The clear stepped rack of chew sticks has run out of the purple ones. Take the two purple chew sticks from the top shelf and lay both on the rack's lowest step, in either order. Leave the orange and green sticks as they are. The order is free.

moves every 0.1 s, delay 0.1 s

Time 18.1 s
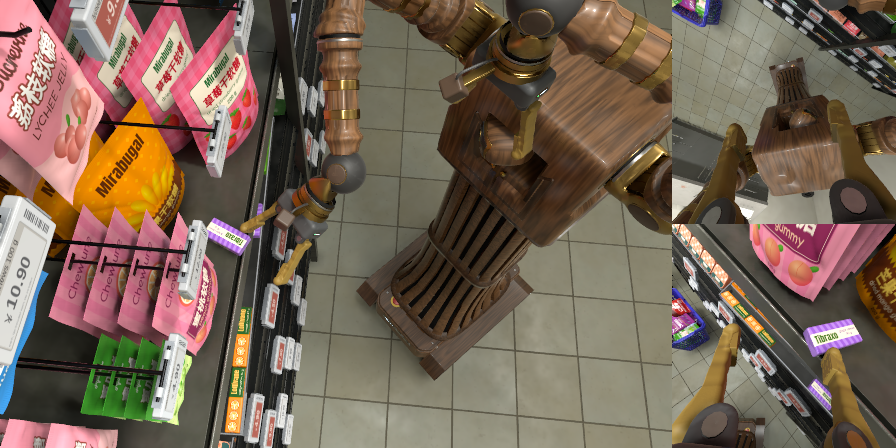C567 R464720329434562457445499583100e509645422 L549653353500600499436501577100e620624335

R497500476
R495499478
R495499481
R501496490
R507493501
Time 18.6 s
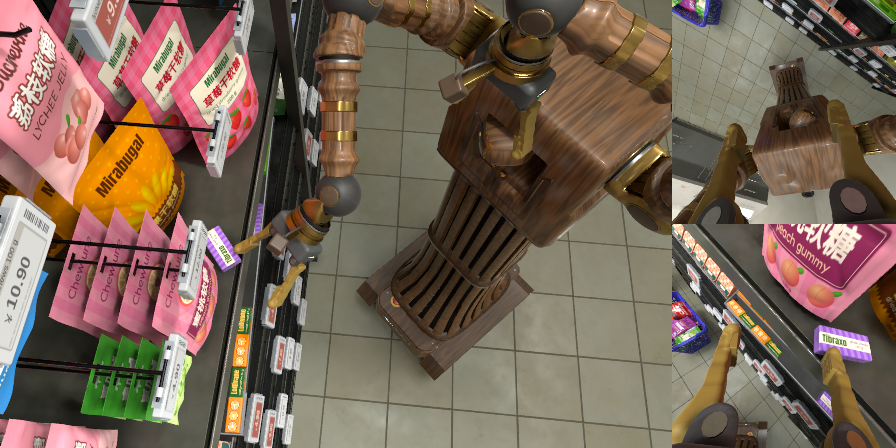C567 R462720320434562457445499584100e510649414 L549653353500600499436501577100e620624335

R505491514
R498489525
R485487537
R476486546e481504531
R474487546
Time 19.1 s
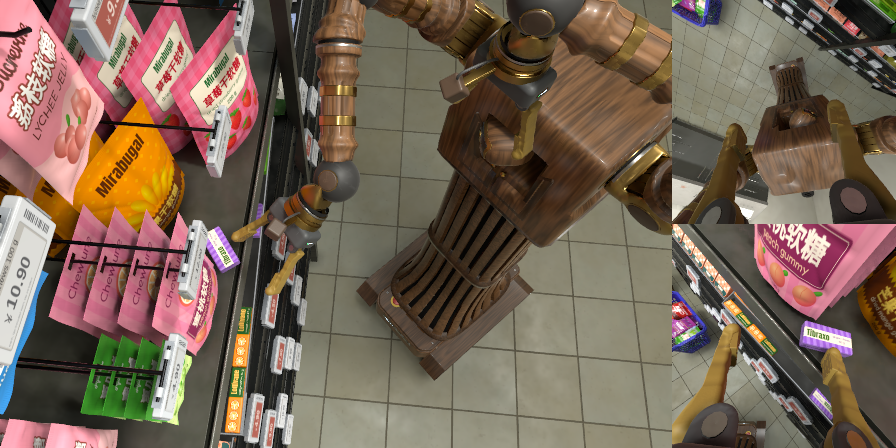C567 R461716327434562457445500583100e510646419 L549653353500600499436501577100e620624335

R477489541
R486493527
R494496515
R499499506
hold
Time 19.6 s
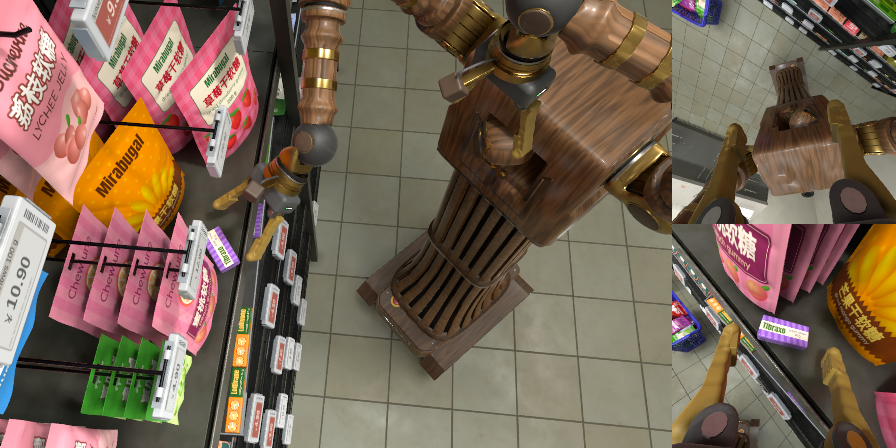C567 R453713339434562456444500583100e506645433 L549653353500600499436501577100e620624335

hold
hold
R495502498
R488505493500501500500
R482509490
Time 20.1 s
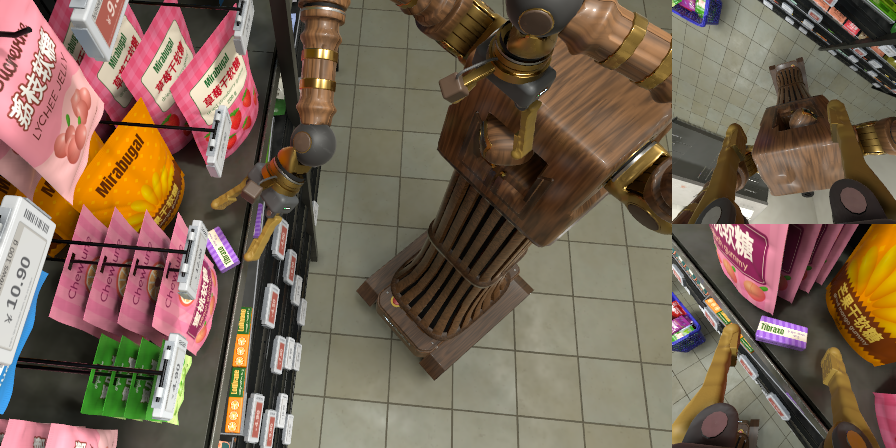C567 R452713338434562457445500583100e506645433 L549653353500600499436501577100e620624335

R481511489500501500500
R485512491
R489513494500501500500
R493513496
R494512497
